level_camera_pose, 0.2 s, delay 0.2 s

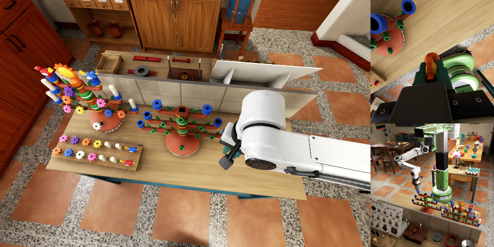R 144 482 144, -1 100 -3, 88 0 -48, 20. Base. Head 20 63. Camera 721, 0 89 45, 100 0 0
R536620286499600497588500452020 B500500500 E500500

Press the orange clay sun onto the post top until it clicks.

R529608290500600497598500481009
